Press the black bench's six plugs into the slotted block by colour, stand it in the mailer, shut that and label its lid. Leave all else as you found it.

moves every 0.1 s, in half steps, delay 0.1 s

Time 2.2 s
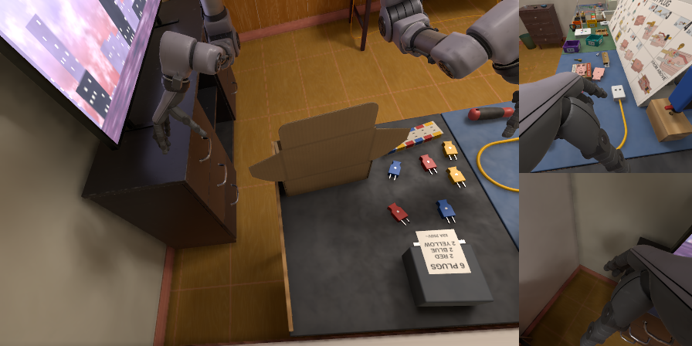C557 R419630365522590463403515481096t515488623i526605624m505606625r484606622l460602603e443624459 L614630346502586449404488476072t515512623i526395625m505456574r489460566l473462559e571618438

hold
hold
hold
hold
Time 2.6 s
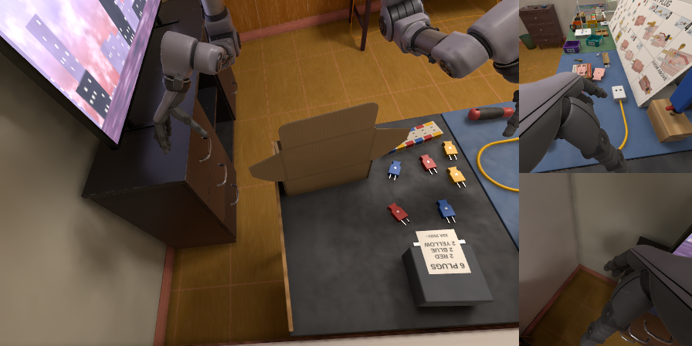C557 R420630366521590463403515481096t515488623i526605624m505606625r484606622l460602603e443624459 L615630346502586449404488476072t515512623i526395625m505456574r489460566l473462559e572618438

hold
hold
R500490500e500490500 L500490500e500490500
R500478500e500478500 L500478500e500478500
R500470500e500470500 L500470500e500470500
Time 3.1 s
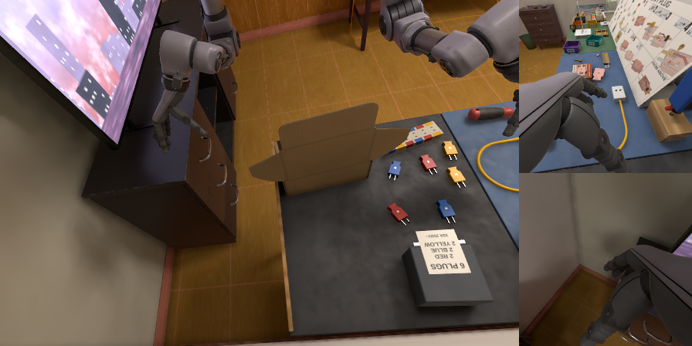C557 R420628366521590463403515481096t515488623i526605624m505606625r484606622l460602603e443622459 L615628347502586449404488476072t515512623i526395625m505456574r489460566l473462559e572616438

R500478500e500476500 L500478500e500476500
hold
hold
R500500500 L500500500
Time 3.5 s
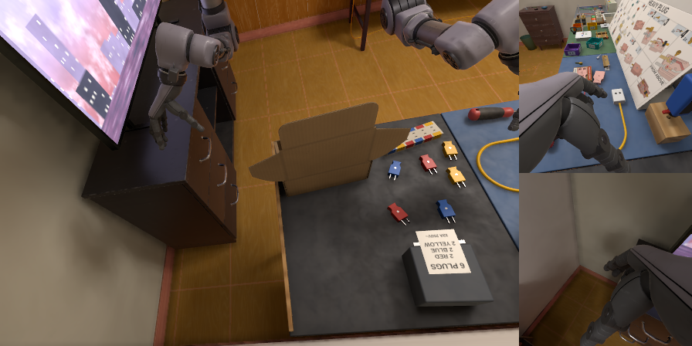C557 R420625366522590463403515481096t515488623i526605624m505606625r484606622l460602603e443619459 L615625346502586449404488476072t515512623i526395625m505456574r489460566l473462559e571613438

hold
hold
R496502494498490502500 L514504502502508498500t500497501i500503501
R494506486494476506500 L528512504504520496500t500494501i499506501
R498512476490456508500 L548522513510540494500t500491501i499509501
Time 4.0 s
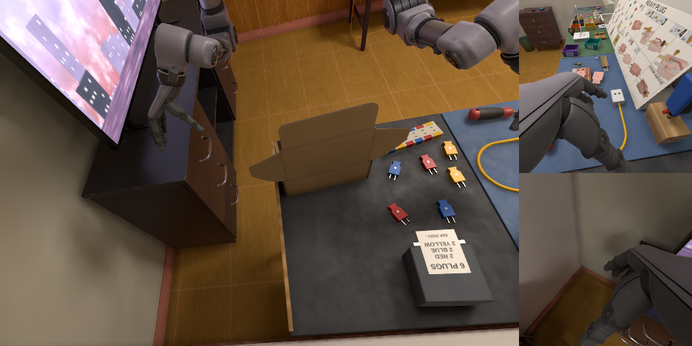C557 R419625365523590463404513474096t515488623i526605624m505606625r484606622l460602603e440619461 L618626347500586450402489482067t515509624i526398626m505456574r489460566l473462559e575613440

R508520470484436508500 L562530519514558494500t500490500i499510500
R534526474478422500500 L562532525514572494500t500490500i499510500
R560530487472418490500 L548532531514582494500t500490500i499510500
R584526505466426478500 L524530536512588498500t500489500i499510500
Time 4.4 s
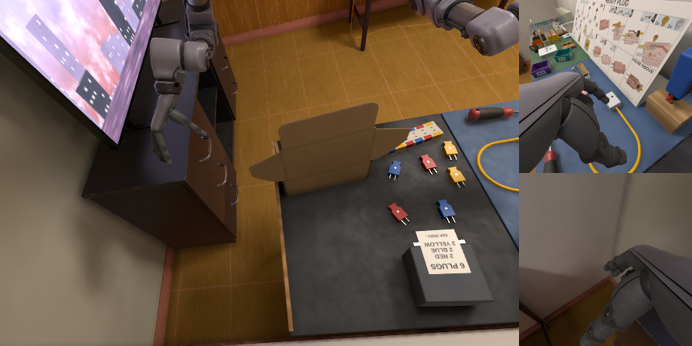C557 R426630360540585467429506429096t515488623i526605624m505606625r484606622l460602603e423615472 L628633352483591463404493528048t515497624i524411626m505456574r489460566l473462559e598608455

R596520521464436468500 L501528540510588504500t500489500i499510500
R592508531465456460500 L477524546506580510500t500488500i499511500
R578498531467472458500 L457524549500578514500t500489500i499511500
R554494527476488466500 L437524555496572520500t500491500i500505500
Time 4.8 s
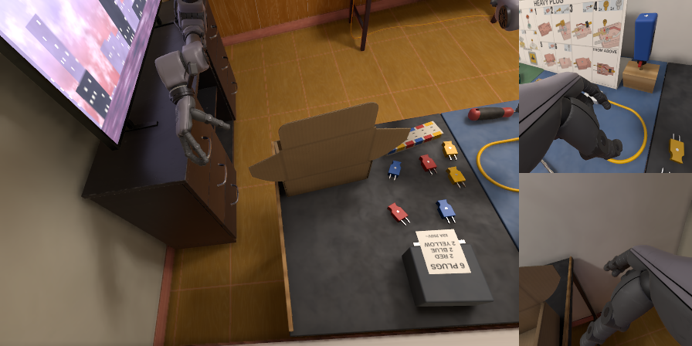C557 R447632366573560467459498409096t515488623i526605624m505606625r484606622l460602603e417610485 L622639363460591486442487580025t515481624i523426626m505456574r489460566l473462559e618593471

R530494518486496478500 L429520555492562524500t500493500i500505500
R514496508492500488500 L427516551488550528500t500501500i500505499
R504498502 L433512547488538526500t501491498i499516496m500500498r500500498l500500498
L452508535492522520500t500499500i500502500m500500501r500500499l500501500
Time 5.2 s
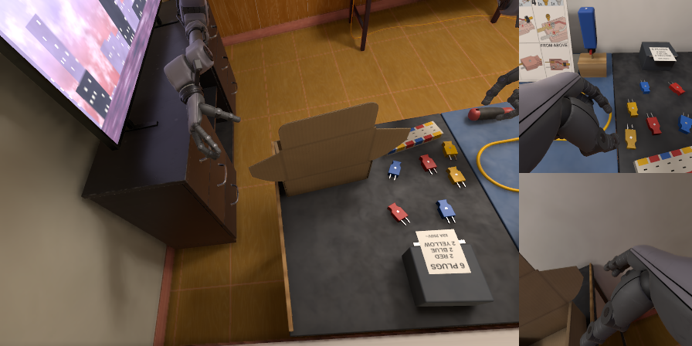C557 R450631367577553464459497409096t515488623i526605624m505606625r484606622l460602603e419609489 L609642372444583495470486594017t515478624i522434625m505456574r489460566l473462559e627581479

L468504522494512514500t500495500i500502500m500501500l500500501
L484502510t499502501i500493502m500500501r500500501l500500501
hold
hold
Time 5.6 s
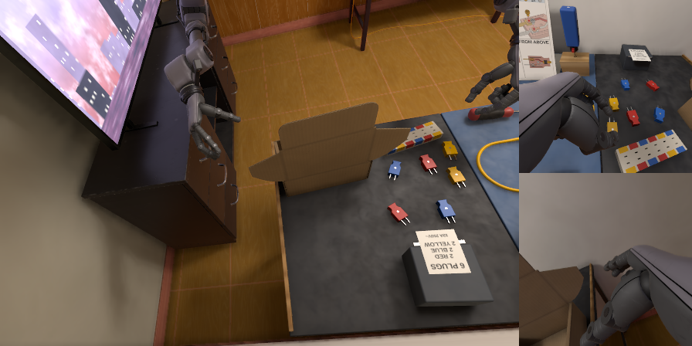C557 R450631367577553464459497409096t515488623i526605624m505606625r484606622l460602603e419609489 L605642375439579496476487596016t515475624i522432625m505457574r489460566l473462560e628579480

hold
L494502500496506498500
L488504498490514494500
L476510494482526490500
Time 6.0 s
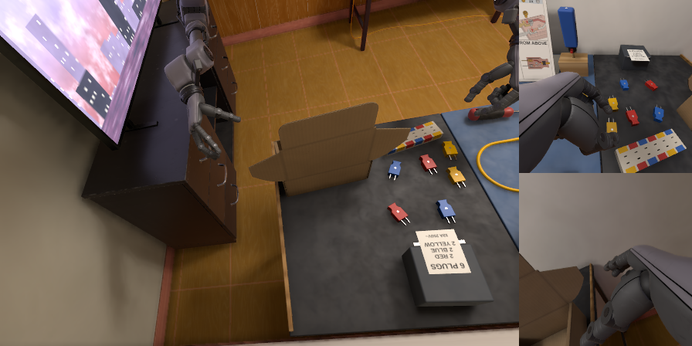C557 R450631367577553464459497409096t515488623i526605624m505606625r484606622l460602603e419609489 L603642375440580496480490598017t515476624i522431626m505456574r489460566l473462559e627580480

L466514490476536484500
L456518485468544480500
L450520485464550476500
L448520485462554475500
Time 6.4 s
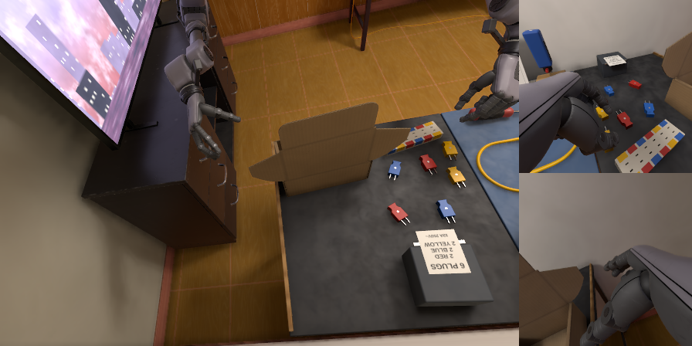C557 R450631367577553464459497409096t515488623i526605624m505606625r484606622l460602603e419609489 L594647372452588494516515598017t515476624i522431626m505456574r489460566l473462559e620590478

L446520485460554473500
L446520485460554473500
L446520487460556473500
L448520487460556473500
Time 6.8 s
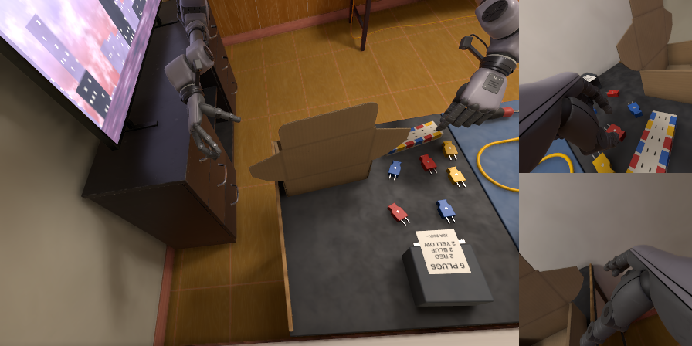C557 R450631367577553464459497409096t515488623i526605624m505606625r484606622l460602603e419609489 L585651369464592487550531581017t515476624i522431626m505456574r489460566l473462559e611600473

L448522487460554475500
L450522487462554475500
L452522489462554473500
L458522487462554473500
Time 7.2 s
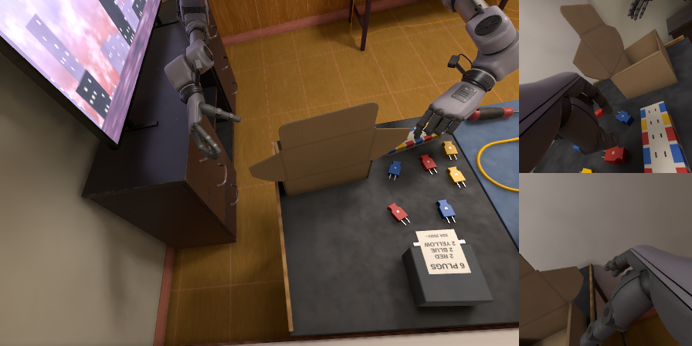C557 R450631367577553464459497409096t515488623i526605624m505606625r484606622l460602603e419609489 L575655366473592473582537545017t515476624i522431626m505456574r489460566l473462559e600607467

L458526487460554473500
L462526487462554475500
L466526490462554475500
L472522490466548476500
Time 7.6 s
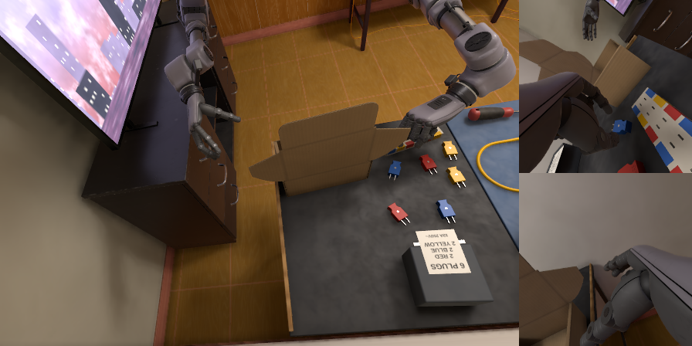C557 R450631367577553464459497409096t515488623i526605624m505606625r484606622l460602603e419609489 L567660363476587458596527500017t515476624i522431626m505456574r489460566l473462559e591612459

L476520492470542480500
L484514494478530486500
L492510496486520490500
L498504498494510494500
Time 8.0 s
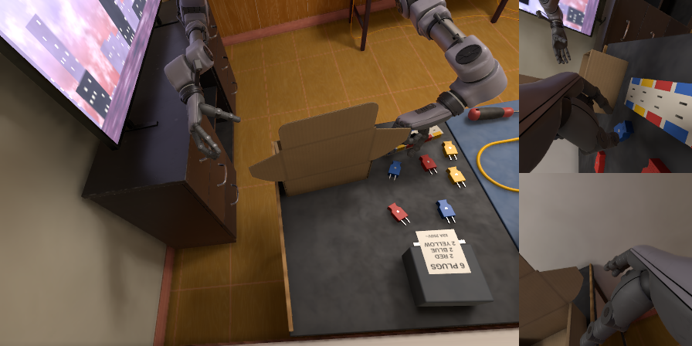C557 R450631367577553464459497409096t515488623i526605624m505606625r484606622l460602603e419609489 L563663362475582449596513474017t515476624i522431626m505456574r489460566l473462559e585614455

hold
L500500500
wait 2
L498506498
L498512496
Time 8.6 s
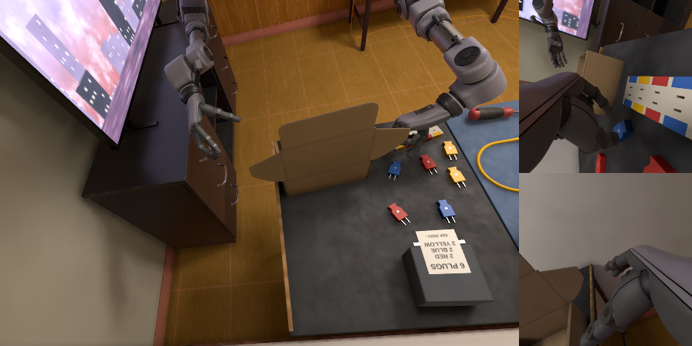C557 R450631367577553464459497409096t515488623i526605624m505606625r484606622l460602603e419609489 L563664361474582449595513473017t515476624i522431626m505456574r489460566l473462559e584614454

L494522492500498500500
L492528488
L492530486
L494528486
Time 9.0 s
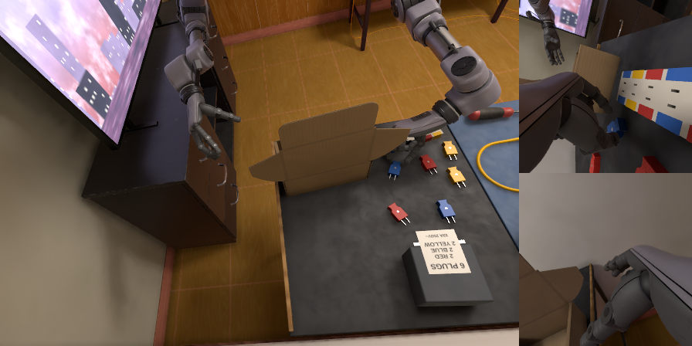C557 R450631367577553464459497409096t515488623i526605624m505606625r484606622l460602603e419609489 L562669359475582449596513473017t515476624i522431626m505456574r489460566l473462559e581614451

L496522492
L498512496
hold
L500502498
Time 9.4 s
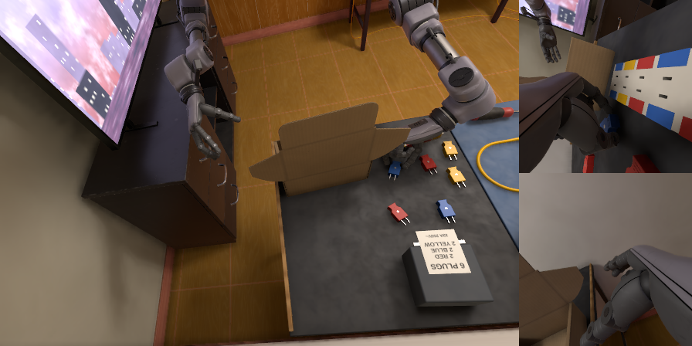C557 R450631367577553464459497409096t515488623i526605624m505606625r484606622l460602603e419609489 L561672358475582449596513473017t515476624i522431626m505456574r489460566l473462559e580614449

hold
hold
Lt500498500i500502500
Lt500494500i499505500
hold
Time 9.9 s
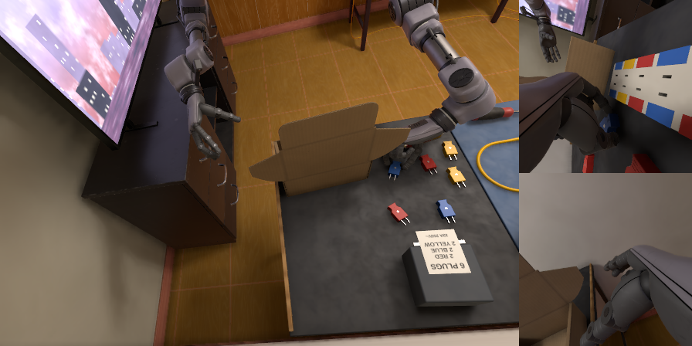C557 R450631367577553464459497409096t515488623i526605624m505606625r484606622l460602603e419609489 L561673358475582449596512473014t515474624i522433626m505456574r489460566l473462559e579614449

Lt500495500i499506500
Lt501500500i500501500
Lt501489497i499512496m500500498r500500499l500500499
Lt502477492i498522491m500500497r500500497l500500497
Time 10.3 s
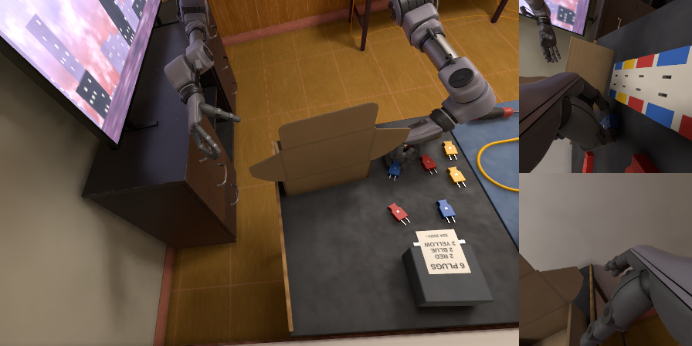C557 R450631367577553464459497409096t515488623i526605624m505606625r484606622l460602603e419609489 L561673358475582449596512473007t515469624i522438625m505456574r489460566l473462559e579614449

Lt503473490i498525489m500500497
Lt504475491m500500497r500500497
Lt505478492i498522491m500500497r500500497l500500498
Lt506480493i498520492m500500497l500500498
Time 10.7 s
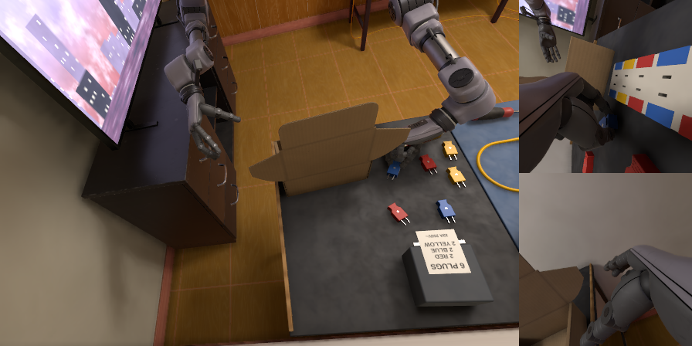C557 R450631367577553464459497409096t515488623i526605624m505606625r484606622l460602603e419609489 L561673358475582449596512473004t512467624i522440625m505456570r489460562l473462556e579614449

Lt506483494i498518493m500500497r500500497l500500498
Lt506486495i499515494m500500497r500499497l500500498
L500498500t505489497i499511496m500500497l500499498
L500496500t504490497i499510496m500500497r500499498l500499498
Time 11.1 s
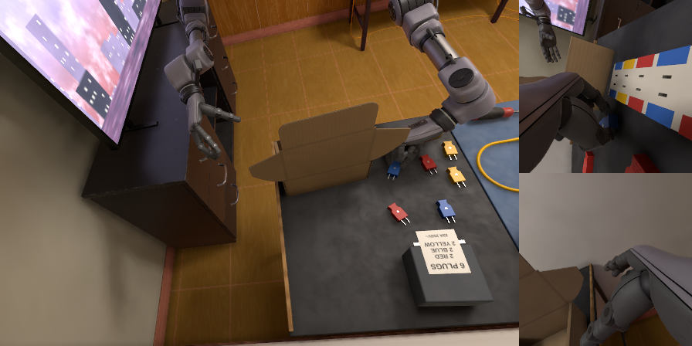C557 R450631367577553464459497409096t515488623i526605624m505606625r484606622l460602603e419609489 L561672358475582449596512473005t514468624i522439625m505456566r488459558l473462554e579614449

L500492500500498502500t504491497m500500497r500499498l500499498
L500486502504494504500m500499498
L502482502512486510500t503488497i499512496r500499499l500499499
L502478504520476516500t503483495i499516494r500499499
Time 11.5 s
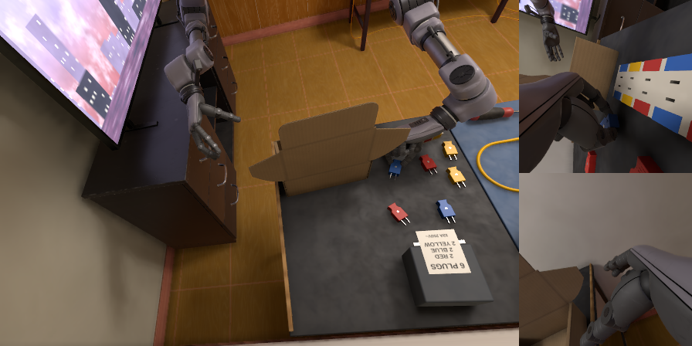C557 R450631367577553464459497409096t515488623i526605624m505606625r484606622l460602603e419609489 L561670358474584451596518481006t515468624i522439625m505455563r488458556l472461551e581614450

L504478504528468522500t503480494i499518493l500499499
L502478508534460528500t503481494
L502478510536456532500t503483494i498517493
L504478512538454533500t504485495i499516494
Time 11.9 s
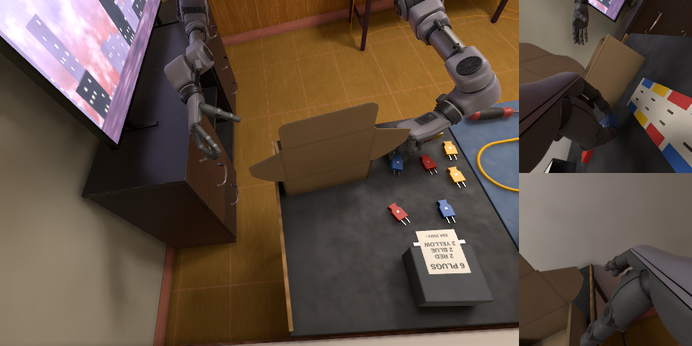C557 R450631367577553464459497409096t515488623i526605624m505606625r484606622l460602603e419609489 L561665360470588462593536510005t514467624i522439625m505455563r488457556l472460551e585613455

L504480514540454533500t504486495i499515494
L502480516540456533500t504486496i499514495
L502480516538454533500t503486496
L502480518538454533500
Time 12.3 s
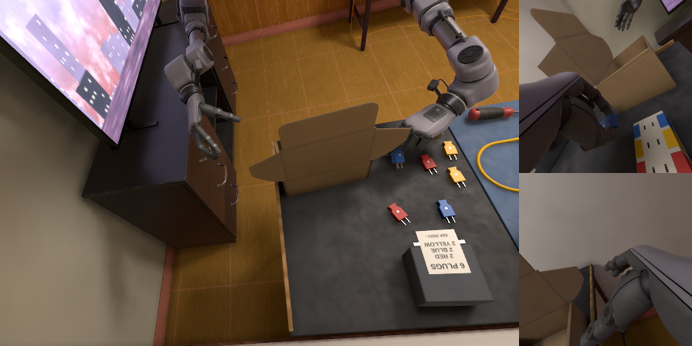C557 R450631367577553464459497409096t515488623i526605624m505606625r484606622l460602603e419609489 L562661364459588477570547554005t515468624i522439625m505455563r488457556l472460551e589613463

L502482520540454533500
L502484520540454535500
L502486518538454533500t503487496
L502488518538454533500i499513495
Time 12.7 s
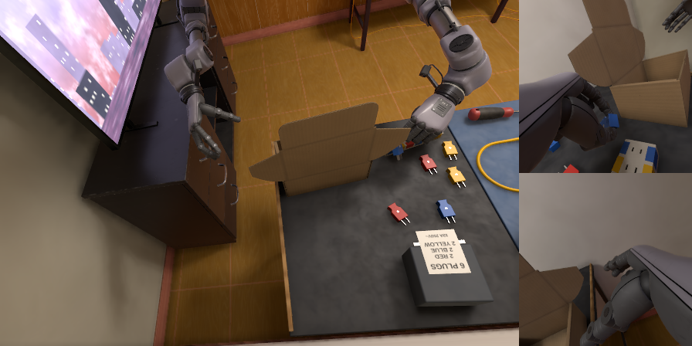C557 R450631367577553464459497409096t515488623i526605624m505606625r484606622l460602603e419609489 L562658368446583484541542581005t515468624i522439625m505455563r488457556l472460551e591611472

L500488520540452533500
L500490520540452533500
L500492518540454533500
L500496516540454535500
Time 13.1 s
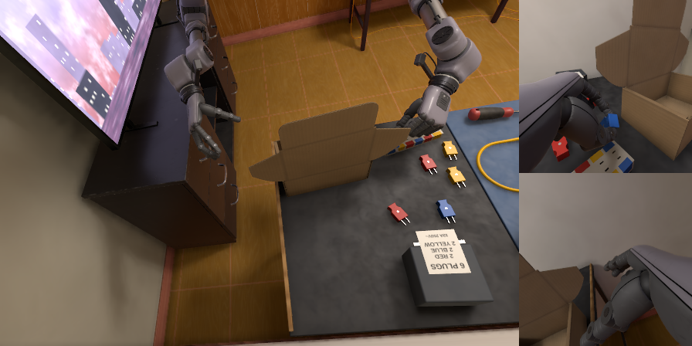C557 R450631367577553464459497409096t515488623i526605624m505606625r484606622l460602603e419609489 L561655372431571486498518598005t515468624i522439625m505455563r488457556l472460551e589611482

L502498514538454533500
L502502514536456530500
L500506512534460528500
L500510508526470522500
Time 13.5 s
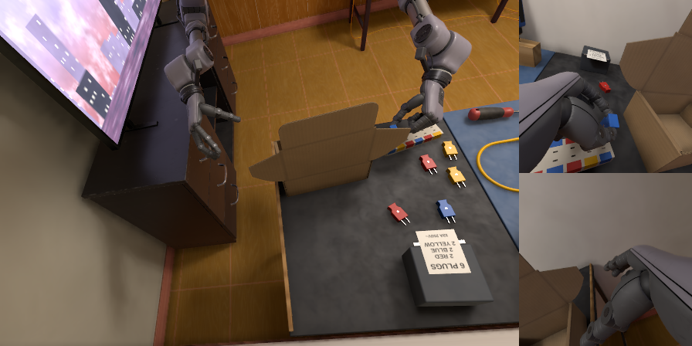C557 R450631367577553464459497409096t515488623i526605624m505606625r484606622l460602603e419609489 L561655374423561481471493595005t515468624i522439625m505455563r488457556l472460551e583612488

L500510504520478516500
L500510502510488508500
hold
L500504500
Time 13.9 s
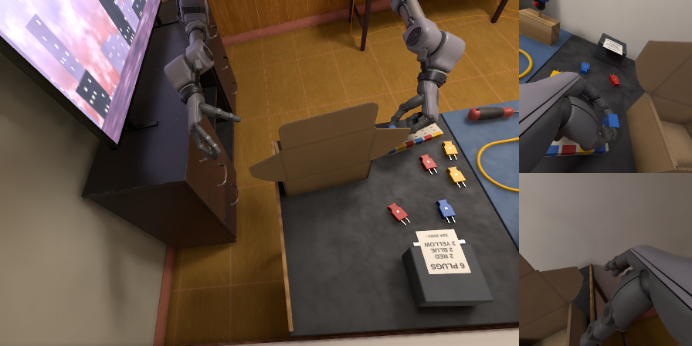C557 R450631367577553464459497409096t515488623i526605624m505606625r484606622l460602603e419609489 L561656375421557478462482591005t515468624i522439625m505455563r488457556l472460551e580612489

hold
hold
L500500500502500500500
hold
hold
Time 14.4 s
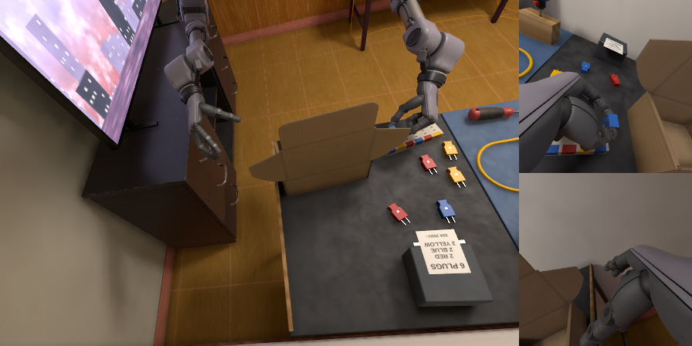C557 R450631367577553464459497409096t515488623i526605624m505606625r484606622l460602603e419609489 L561657375421557479462482591005t515468624i522439625m505455563r488457556l472460551e580612488

L498502500
L498506500
L500510502
L500512502
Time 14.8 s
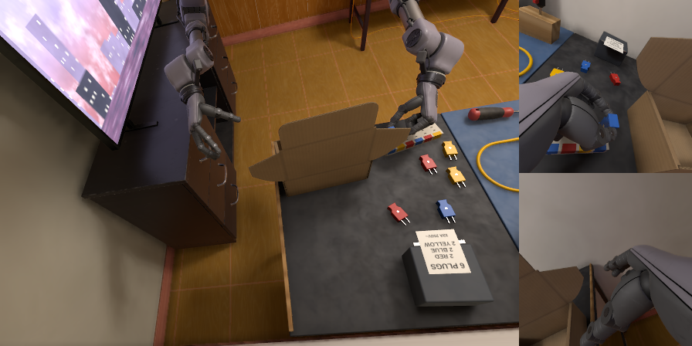C557 R450631367577553464459497409096t515488623i526605624m505606625r484606622l460602603e419609489 L561658375421557478462482591005t515468624i522439625m505455563r488457556l472460551e579613488

L500510502
L500508500
hold
hold
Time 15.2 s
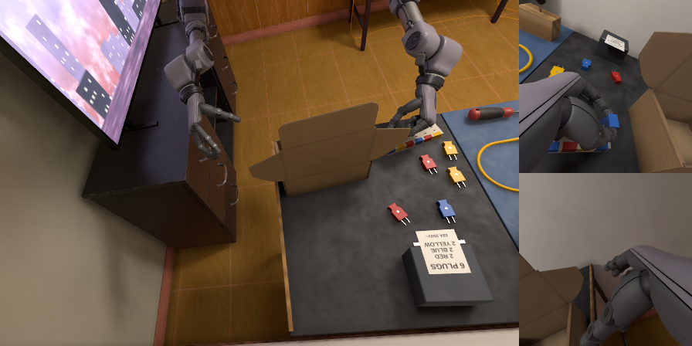C557 R450631367577553464459497409096t515488623i526605624m505606625r484606622l460602603e419609489 L561659375421557478462482591005t515468624i522439625m505455563r488457556l472460551e579613488

hold
L500502500
L498506500498500500500
L498510502
L498514504498502498500
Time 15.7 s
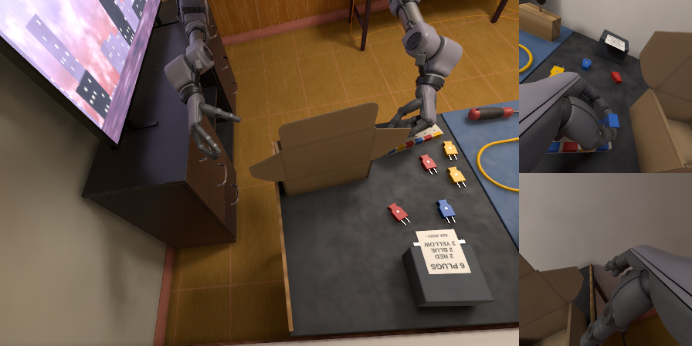C557 R450631367577553464459497409096t515488623i526605624m505606625r484606622l460602603e419609489 L561660375421557478462483591006t516468624i522439625m505455563r488457556l472460551e579613488

L500518504498502498500t503485495i499514495
L498518502498502498500
L498520504498502500500
L496522506498502500500
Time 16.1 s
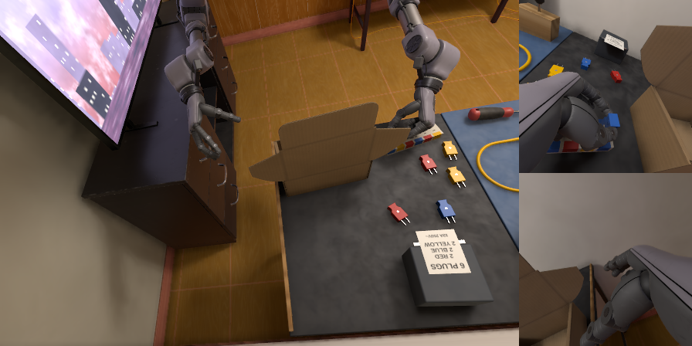C557 R450631367577553464459497409096t515488623i526605624m505606625r484606622l460602603e419609489 L561663375421557478463485592006t516468624i522439625m505455563r488457556l472460551e579613488

L498518506
L498520506502502498500t500483494i499515494
L498520508502502498500t500482494i499516494
Lt500480494i499517494
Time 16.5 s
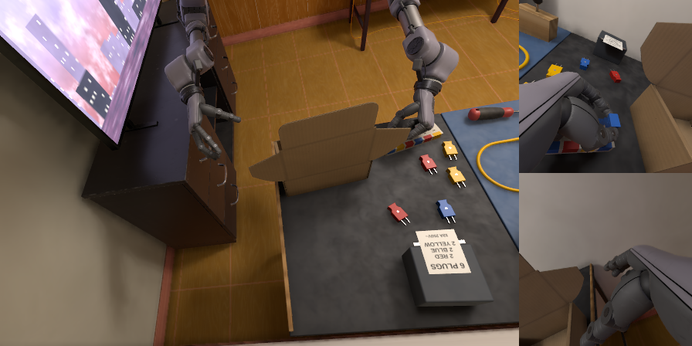C557 R450631367577553464459497409096t515488623i526605624m505606625r484606622l460602603e419609489 L561663375421557478464487592006t517469624i522441624m505455563r488457556l472460551e579613487

Lt500478492i498519492
Lt500477492
Lt500483495i499514495
L496518508t500494499i500505499
L496516508t500501500i500499500
L496514508506498500500
L496510506t499501500i500499500
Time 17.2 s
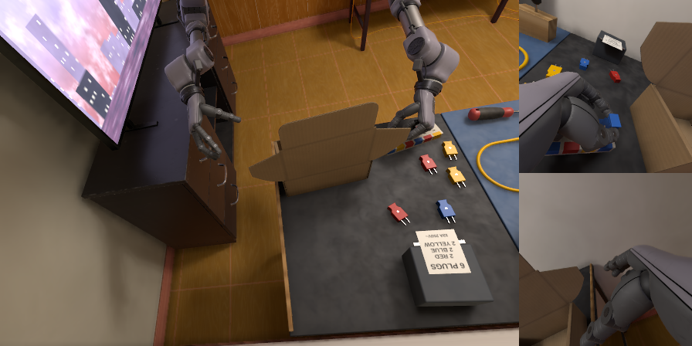C557 R450631367577553464459497409096t515488623i526605624m505606625r484606622l460602603e419609489 L561663375421557478464486592008t518471624i522440624m505455563r488457556l472460551e579613487

L496506504506498500500i500498500
L498502504506498500500t499503500i500496501
L498496502t499506500i501492501m500501503r500501503l500501502
L498490502504498500500t499506500i501490501m500501507r500501505l501502505
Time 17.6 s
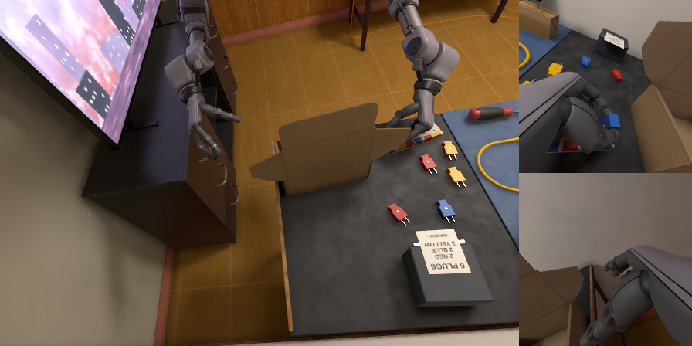C557 R450631367577553464459497409096t515488623i526605624m505606625r484606622l460602603e419609489 L560663375421557478463483591015t516475624i522434625m505456565r488458557l472461552e578613487

L500482500500502496500t499502500i501491501m500502507r500501505l501502506
L504476498496506492500t499500500i500497500m500500506r500501506l500501505
L512476498488516484500i500501500m500500505r500501505l500500504
L518478498480526476500r500501504
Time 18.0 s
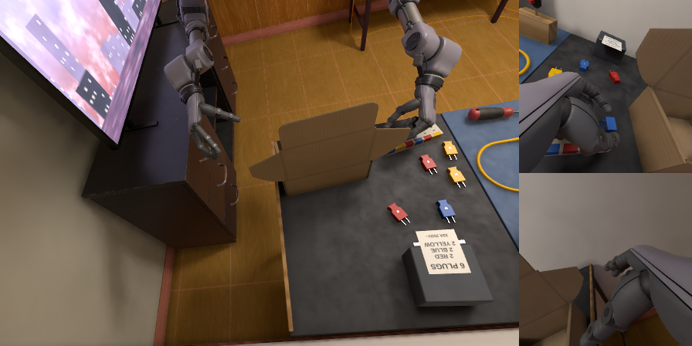C557 R450630367577553464459497409096t515488623i526605624m505606625r484606622l460602603e419609489 L561659375423561480467488594018t515477624i523429626m505457572r489459564l473462558e580613488

L526484498472536466500
L532488498467542460500l500500501
L536492500465544458500
L540494503465544458500
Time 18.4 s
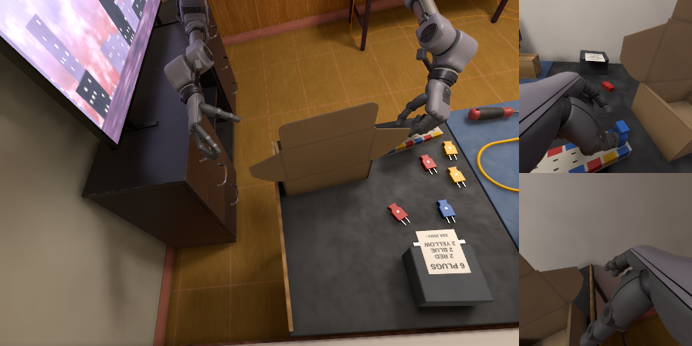C557 R450631367577553464459497409096t515488623i526605624m505606625r484606622l460602603e419609489 L568656375437577485495515599018t515476624i522431626m505457574r489460566l473462559e592609486

L542498503467544458500
L544502503467546456500
L546504501465546456500
L548506501465546458500
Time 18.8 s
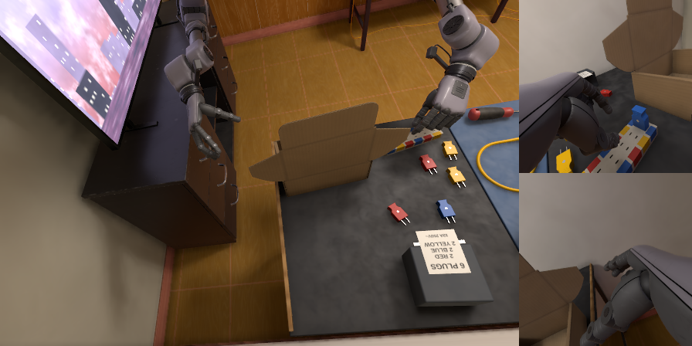C557 R450631367577553464459497409096t515488623i526605624m505606625r484606622l460602603e419609489 L578657375458589481533534588018t515476624i522431626m505457574r489460566l473462560e603603483

L548506501465546456500
L546510503465546456500
L542512503465546456500
L542514503467544456500
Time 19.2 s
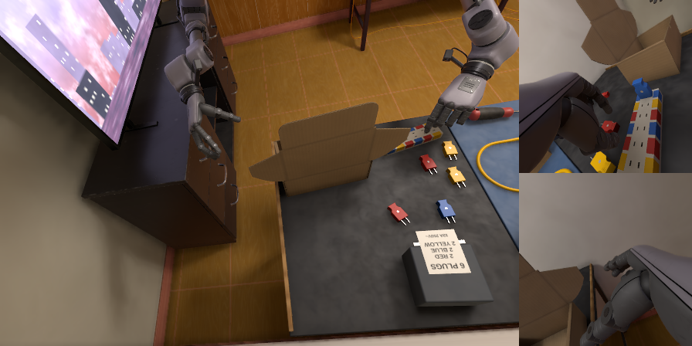C557 R450631367577553464459497409096t515488623i526605624m505606625r484606622l460602603e419609489 L589659375481592466573536558018t515476624i522431626m505457574r489460566l473462560e611598480

L538514499465544456500
L534516498467544458500
L526518500469540462500
L522516500472536466500
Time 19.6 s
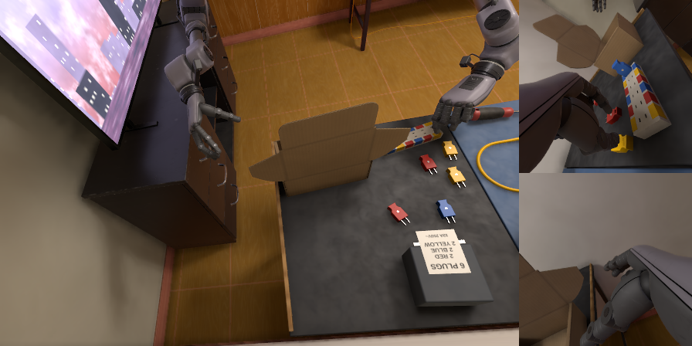C557 R450631367577553464459497409096t515488623i526605624m505606625r484606622l460602603e419609489 L596662375493587451593524529018t515476624i522431626m505457574r489460566l473462560e614596478

L514512500480526474500
L508506498488516484500
L502504498494508492500
hold
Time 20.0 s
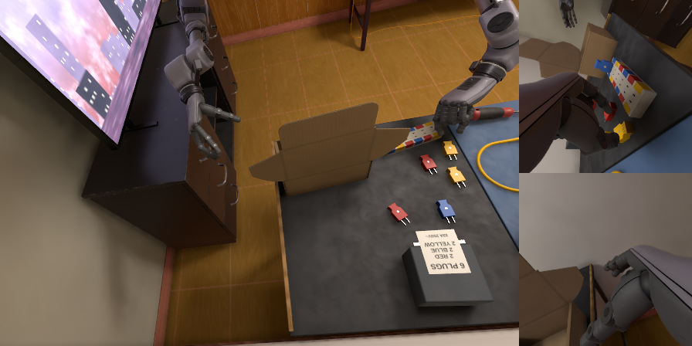C557 R450631367577553464459497409096t515488623i526605624m505606625r484606622l460602603e419609489 L598663374497582442598513514018t515476624i522431626m505457574r489460566l473462560e613597477

L500500500
hold
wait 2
L500506498
L500512494
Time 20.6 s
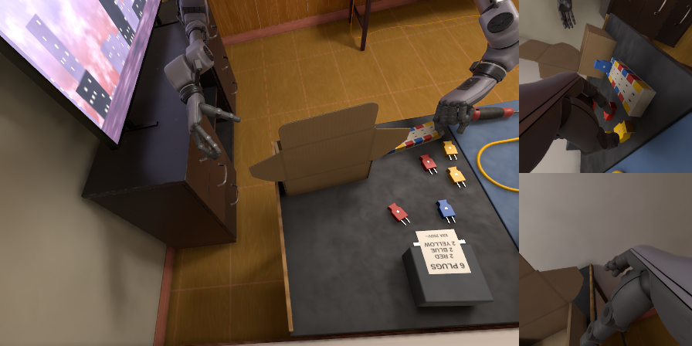C557 R450631367577553464459497409096t515488623i526605624m505606625r484606622l460602603e419609489 L598664374498582443598513514018t515476624i522431626m505457574r489460566l473462560e613597477

L498522490
L498530486
L498532484
L500528486
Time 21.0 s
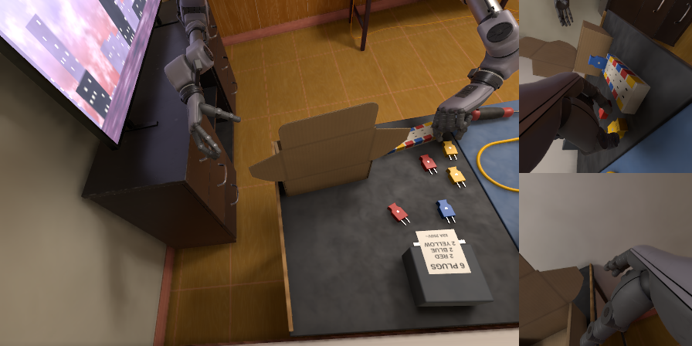C557 R450631367577553464459497409096t515488623i526605624m505606625r484606622l460602603e419609489 L598669371497582442598513514018t515476624i522431626m505457574r489460566l473462560e608601473

L500520490
L500514494
hold
hold
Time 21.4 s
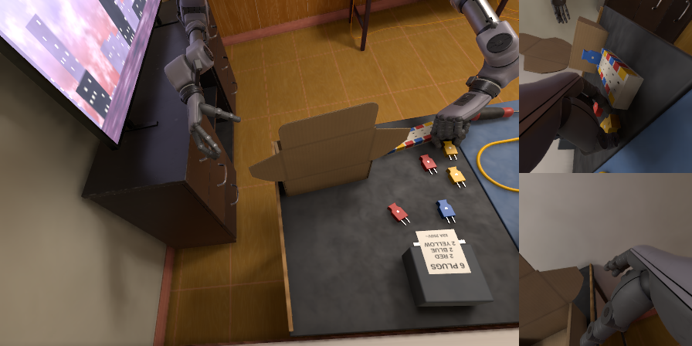C557 R450631367577553464459497409096t515488623i526605624m505606625r484606622l460602603e419609489 L598672370498582443598513514017t515476624i522431626m505457574r489460566l473462560e606603471

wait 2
Lt500498500i500502500
Lt500495500i499505500
hold
Lt500495500i499505500
Lt500496500i499505500
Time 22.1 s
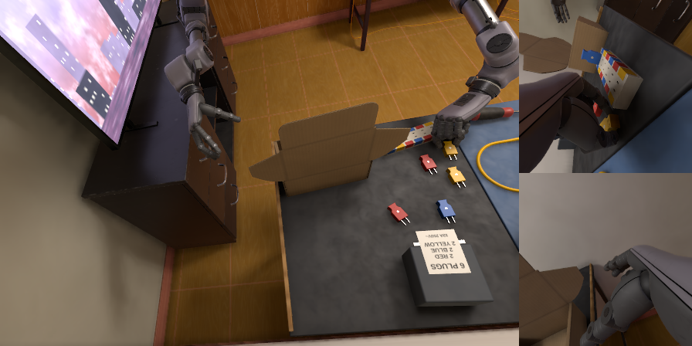C557 R450631367577553464459497409096t515488623i526605624m505606625r484606622l460602603e419609489 L598672370498582443598513514011t515472624i522435626m505457574r489460566l473462560e606603471

Lt500496500
Lt501493498i500508498l500500499
Lt502483494i499516493m500500497r500500497l500500497
Lt502479492i498520491
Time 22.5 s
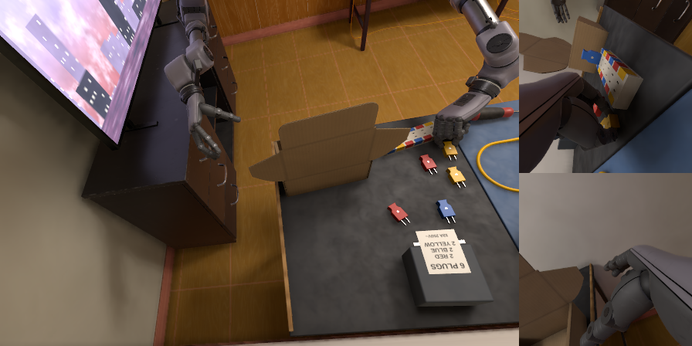C557 R450631367577553464459497409096t515488623i526605624m505606625r484606622l460602603e419609489 L598672370498582443598513514006t515469624i522439626m505457574r489460565l473462559e606603471

Lt502483494i498517493m500500497r500500497
Lt504482494i499518493m500500497r500500497l500500498
Lm500500497l500500498
Lm500500497r500500497l500500498
